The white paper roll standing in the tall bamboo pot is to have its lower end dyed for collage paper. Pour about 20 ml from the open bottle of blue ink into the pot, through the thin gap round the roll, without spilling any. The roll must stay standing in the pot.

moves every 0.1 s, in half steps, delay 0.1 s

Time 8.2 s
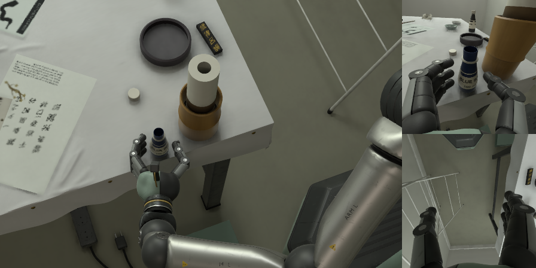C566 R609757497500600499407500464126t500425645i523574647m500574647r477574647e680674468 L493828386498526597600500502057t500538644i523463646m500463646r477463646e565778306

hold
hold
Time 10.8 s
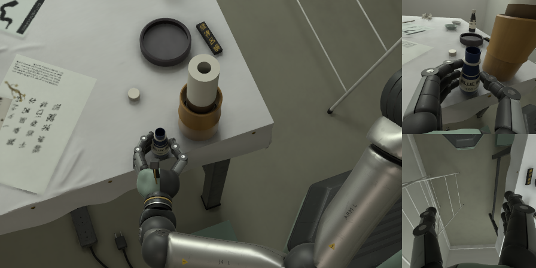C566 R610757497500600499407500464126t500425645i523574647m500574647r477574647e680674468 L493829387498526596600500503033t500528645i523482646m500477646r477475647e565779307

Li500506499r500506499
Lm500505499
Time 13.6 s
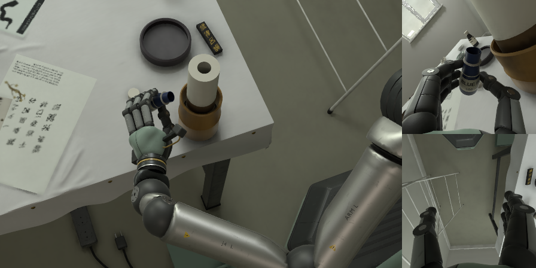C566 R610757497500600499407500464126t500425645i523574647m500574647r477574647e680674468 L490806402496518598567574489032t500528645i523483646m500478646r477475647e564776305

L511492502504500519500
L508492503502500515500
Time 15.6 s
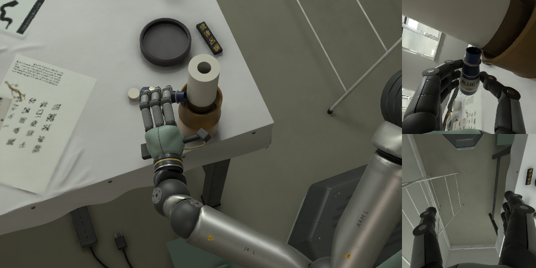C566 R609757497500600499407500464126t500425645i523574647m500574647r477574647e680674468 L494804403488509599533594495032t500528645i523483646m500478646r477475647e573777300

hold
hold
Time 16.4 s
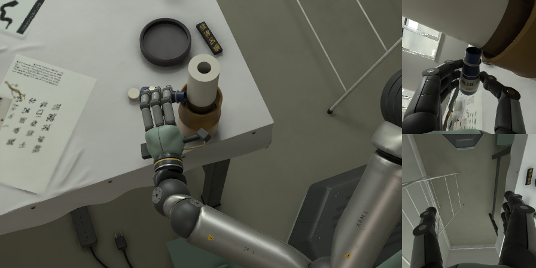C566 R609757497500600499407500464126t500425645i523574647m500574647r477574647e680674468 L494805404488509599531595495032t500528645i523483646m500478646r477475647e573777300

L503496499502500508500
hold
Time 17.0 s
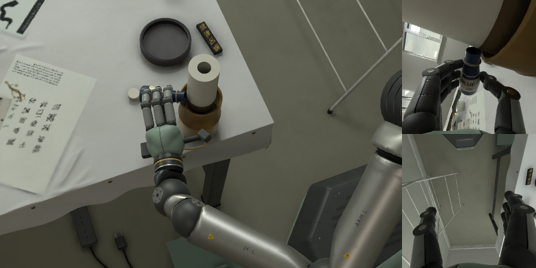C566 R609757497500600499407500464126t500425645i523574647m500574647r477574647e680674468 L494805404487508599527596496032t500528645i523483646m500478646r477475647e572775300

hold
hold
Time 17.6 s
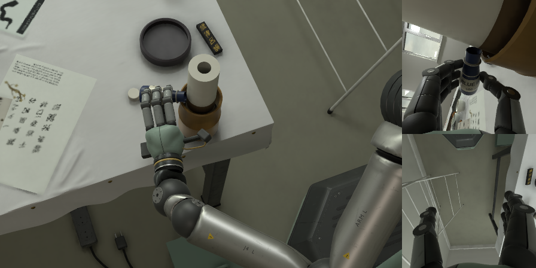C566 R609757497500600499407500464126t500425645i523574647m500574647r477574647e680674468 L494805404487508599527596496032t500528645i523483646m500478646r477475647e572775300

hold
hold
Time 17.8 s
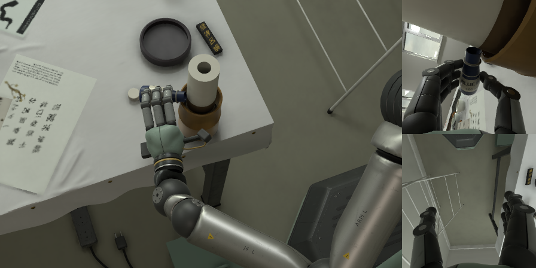C566 R609757497500600499407500464126t500425645i523574647m500574647r477574647e680674468 L494805404487508599527596496032t500528645i523483646m500478646r477475647e572775300

hold
hold
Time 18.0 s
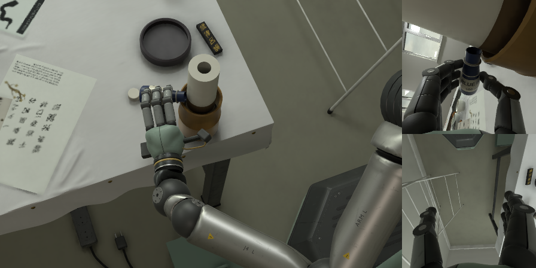C566 R609757497500600499407500464126t500425645i523574647m500574647r477574647e680674468 L494805404487508599527596496032t500528645i523483646m500478646r477475647e572775300

hold
hold
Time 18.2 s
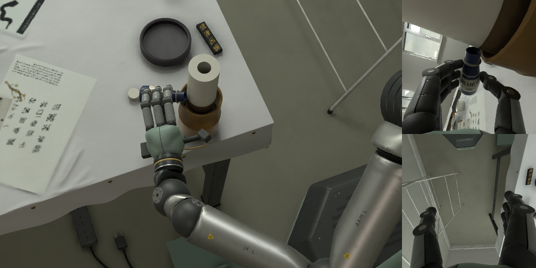C566 R609757497500600499407500464126t500425645i523574647m500574647r477574647e680674468 L494805404487508599527596496032t500528645i523483646m500478646r477475647e572775300

hold
hold
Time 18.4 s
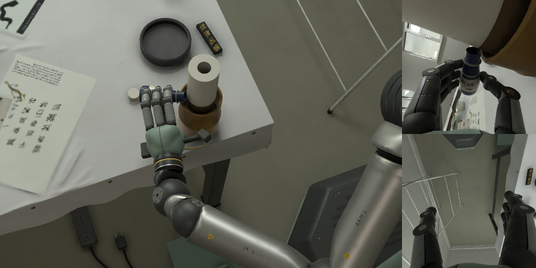C566 R609757497500600499407500464126t500425645i523574647m500574647r477574647e680674468 L494805404487508599527596496032t500528645i523483646m500478646r477475647e572775300

hold
hold
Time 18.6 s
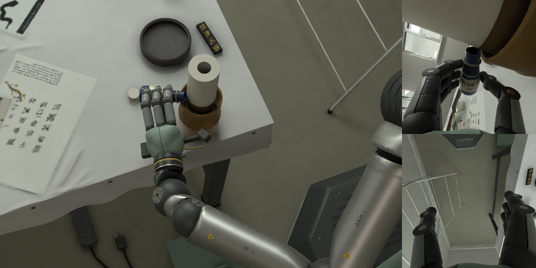C566 R609757497500600499407500464126t500425645i523574647m500574647r477574647e680674468 L494805404487508599527596496032t500528645i523483646m500478646r477475647e572775300

hold
L501496498501500503500
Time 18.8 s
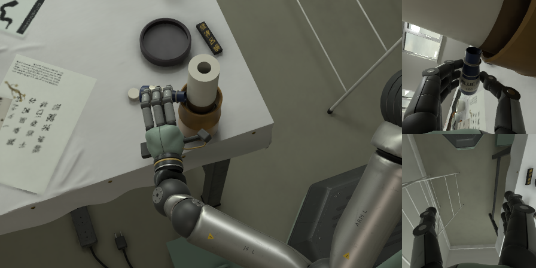C566 R609757497500600499407500464126t500425645i523574647m500574647r477574647e680674468 L494805404487508599527596496032t500528645i523483646m500478646r477475647e572775300

L500496500501500506500
hold
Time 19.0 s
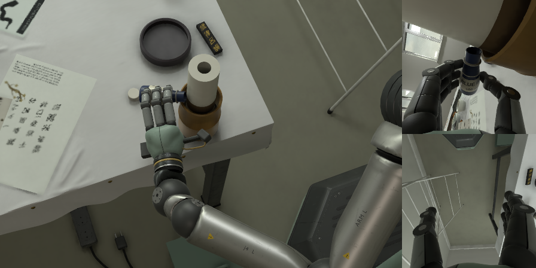C566 R609757497500600499407500464126t500425645i523574647m500574647r477574647e680674468 L494804404487508599526597496032t500528645i523483646m500478646r477475647e572775300

L503494499501500506500
L504494498501500506500
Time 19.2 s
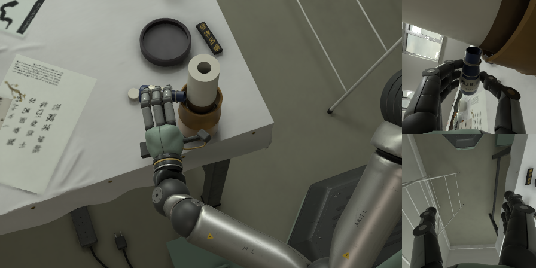C566 R609757497500600499407500464126t500425645i523574647m500574647r477574647e680674468 L494804404487507599524597496032t500528645i523483646m500478646r477475647e572775300

L504496498501500506500
L503496499
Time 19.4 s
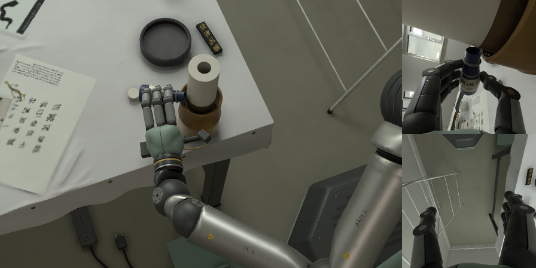C566 R609757497500600499407500464126t500425645i523574647m500574647r477574647e680674468 L494804404487506599522597497032t500528645i523483646m500478646r477475647e572775300

L503496499501500506500
L503494499501500506500
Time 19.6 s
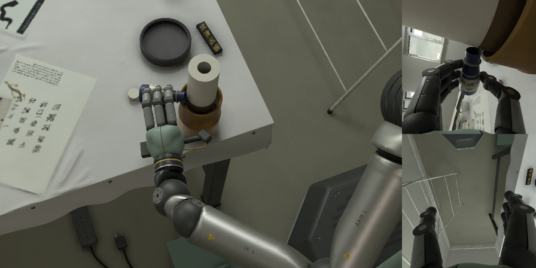C566 R609757497500600499407500464126t500425645i523574647m500574647r477574647e680674468 L494804404487506599521598497032t500528645i523483646m500478646r477475647e572775300

L503496499501500506500
L501494498501500506500
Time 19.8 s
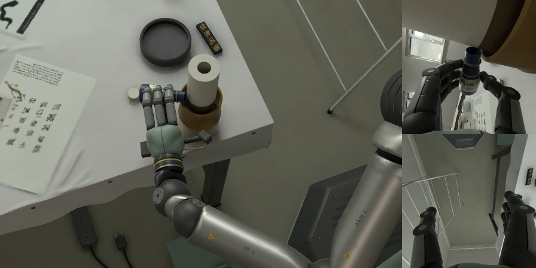C566 R609757497500600499407500464126t500425645i523574647m500574647r477574647e680674468 L494804404487505599519598497032t500528645i523483646m500478646r477475647e573775300

L501494498501500506500
hold
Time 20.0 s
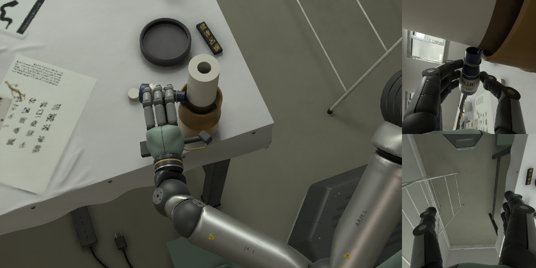C566 R609757497500600499407500464126t500425645i523574647m500574647r477574647e680674468 L494803404487505599517599498032t500528645i523483646m500478646r477475647e573775300

L504496498500500504500
hold
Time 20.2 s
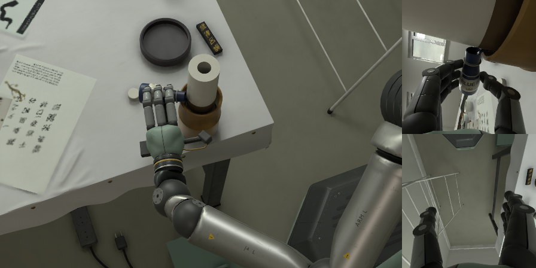C566 R609757497500600499407500464126t500425645i523574647m500574647r477574647e680674468 L494803404487504599516599498032t500528645i523483646m500478646r477475647e573775299

hold
hold
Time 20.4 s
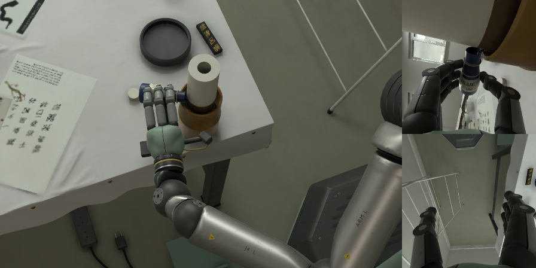C566 R609757497500600499407500464126t500425645i523574647m500574647r477574647e680674468 L494803404487505599514599497032t500528645i523483646m500478646r477475647e573775299

hold
hold
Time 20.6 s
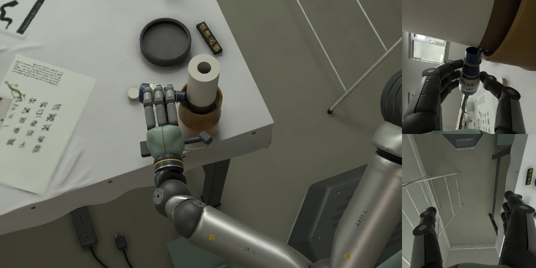C566 R609757497500600499407500464126t500425645i523574647m500574647r477574647e680674468 L494803404487505599514599497032t500528645i523483646m500478646r477475647e573775299

hold
hold
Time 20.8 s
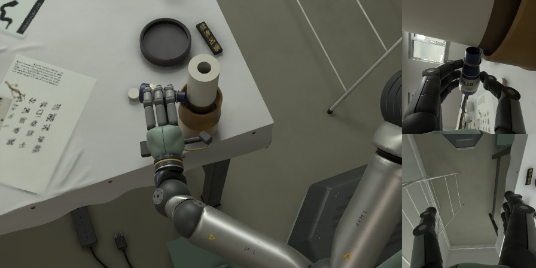C566 R609757497500600499407500464126t500425645i523574647m500574647r477574647e680674468 L494803404487505599514599497032t500528645i523483646m500478646r477475647e573775299

hold
hold
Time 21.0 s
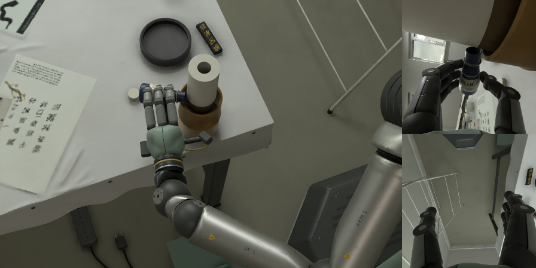C566 R609757497500600499407500464126t500425645i523574647m500574647r477574647e680674468 L494803404487505599514599497032t500528645i523483646m500478646r477475647e573775299

hold
hold
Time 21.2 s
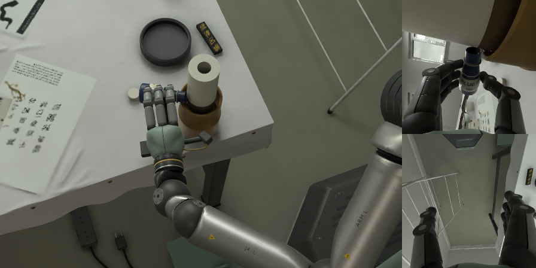C566 R609757497500600499407500464126t500425645i523574647m500574647r477574647e680674468 L494803404487505599514599497032t500528645i523483646m500478646r477475647e573775299

hold
hold
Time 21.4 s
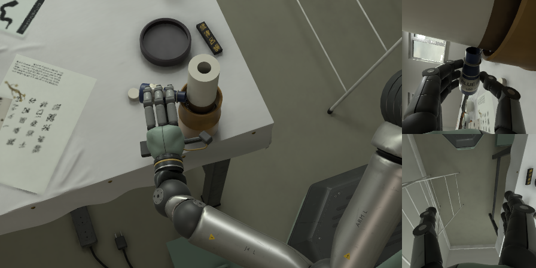C566 R609757497500600499407500464126t500425645i523574647m500574647r477574647e680674468 L494803404487505599514599497032t500528645i523483646m500478646r477475647e573775299

hold
hold
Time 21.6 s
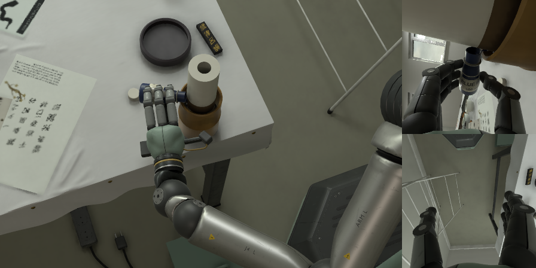C566 R609757497500600499407500464126t500425645i523574647m500574647r477574647e680674468 L494803404487505599514599497032t500528645i523483646m500478646r477475647e573775299

hold
hold
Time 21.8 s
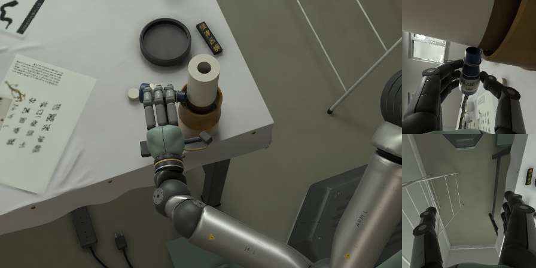C566 R609757497500600499407500464126t500425645i523574647m500574647r477574647e680674468 L494803404487505599514599497032t500528645i523483646m500478646r477475647e573775299

hold
hold
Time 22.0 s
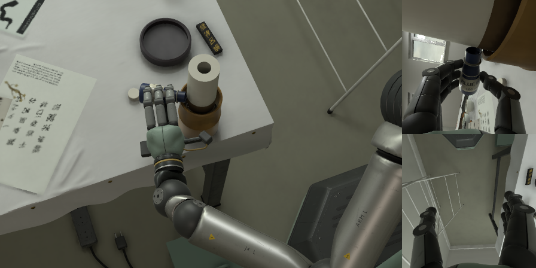C566 R609757497500600499407500464126t500425645i523574647m500574647r477574647e680674468 L494803404487505599514599497032t500528645i523483646m500478646r477475647e573775299

hold
L503502499499500490500
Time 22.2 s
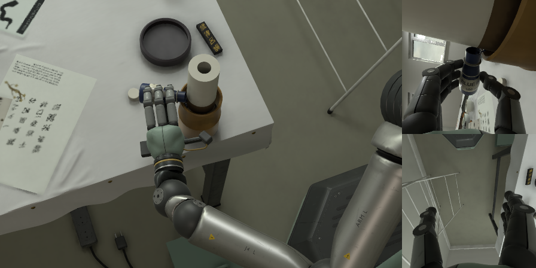C566 R609757497500600499407500464126t500425645i523574647m500574647r477574647e680674468 L494803404487505599514599497032t500528645i523483646m500478646r477475647e573775299

L502504501498500480500
L500506500496500472500
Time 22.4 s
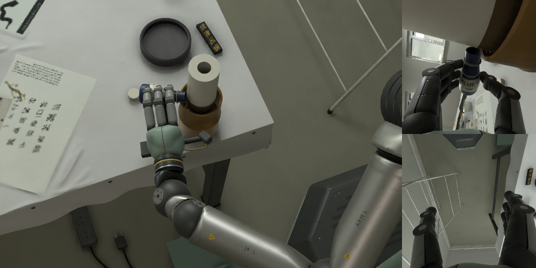C566 R609757497500600499407500464126t500425645i523574647m500574647r477574647e680674468 L494804404487506599520598497032t500528645i523483646m500478646r477475647e573775299

L499506497494500468500
L494504494494500465500
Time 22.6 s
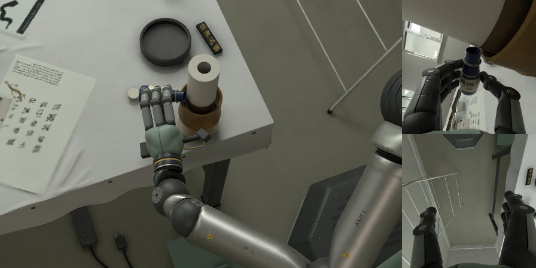C566 R609757497500600499407500464126t500425645i523574647m500574647r477574647e680674468 L494805404488509599530595496032t500528645i523483646m500478646r477475647e572775300

L491502492494500465500
L486500491495500464500
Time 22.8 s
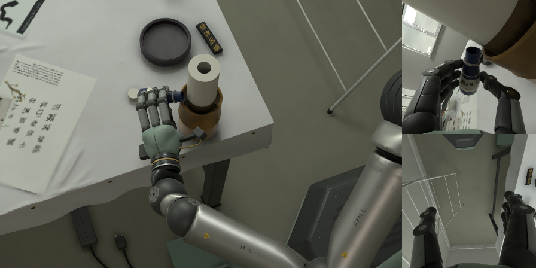C566 R609757497500600499407500464126t500425645i523574647m500574647r477574647e680674468 L493805403489512599543590494032t500528645i523483646m500478646r477475647e571774300

L486500491495500464500
L488504490494500465500
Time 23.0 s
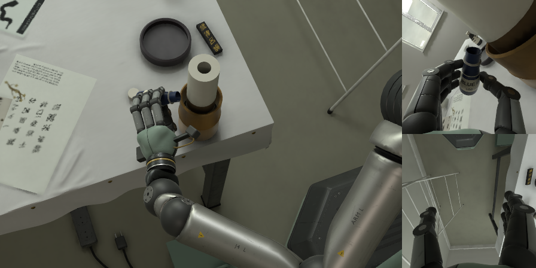C566 R609757497500600499407500464126t500425645i523574647m500574647r477574647e680674468 L491806402491516598555583492032t500528645i523483646m500478646r477475647e568773300

L489506491494500465500
L489506491494500465500
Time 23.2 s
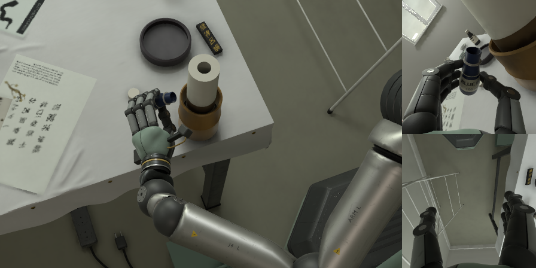C566 R609757497500600499407500464126t500425645i523574647m500574647r477574647e680674468 L490807401493519598566575490032t500528645i523483646m500478646r477475647e566772301

L486506491494500465500
L490508489494500465500
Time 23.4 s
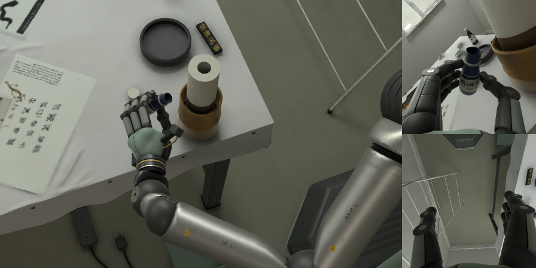C566 R609757497500600499407500464126t500425645i523574647m500574647r477574647e680674468 L488808401496522598575565489032t500528645i523483646m500478646r477475647e563771302

L494508487495498464500
L502514482496494465500
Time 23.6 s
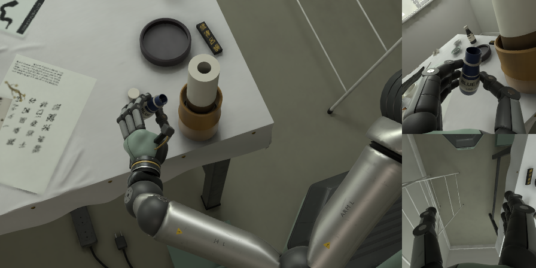C566 R609757497500600499407500464126t500425645i523574647m500574647r477574647e680674468 L487809399499524597583554488032t500528645i523483646m500478646r477475647e560769303

L511520479497492467500
L517522473497490467500
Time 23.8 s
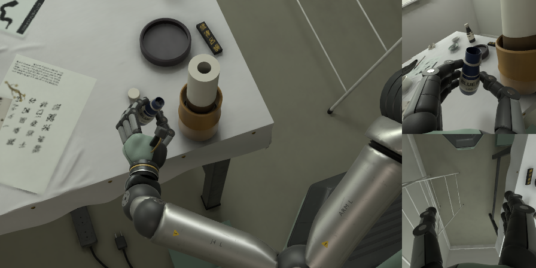C566 R609757497500600499407500464126t500425645i523574647m500574647r477574647e680674468 L487811398499525597590542489032t500528645i523483646m500478646r477475647e559769304

L517522473498488466500
L517524473498488466500
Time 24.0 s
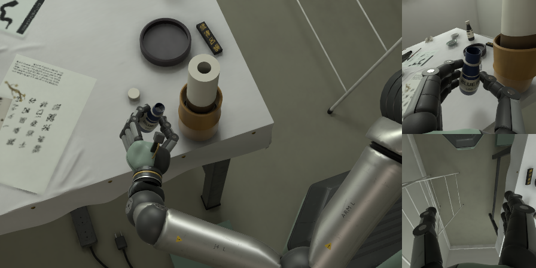C566 R610757497500600499407500464126t500425645i523574647m500574647r477574647e680674468 L489814395499526596595530493032t500528645i523483646m500478646r477475647e560770303

L518524476497490467500
L517522477498492470500
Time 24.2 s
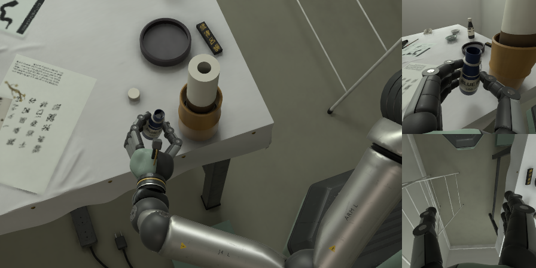C566 R610757497500600499407500464126t500425645i523574647m500574647r477574647e680674468 L490817392498527596598518497032t500528645i523483646m500478646r477475647e563772302

L514522481499492476500
L510530485499494483500
